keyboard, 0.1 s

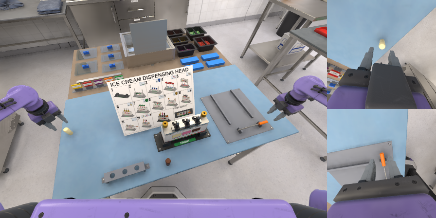R 577 602 386, 0 100 0, 29 0 -96, 36. L -508 588 326, 0 100 0, -68 1 -73, 45. Base. Head 0 55. Camera 694, 0 82 58, 100 0 0

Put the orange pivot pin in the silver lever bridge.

R> f4 L> f4
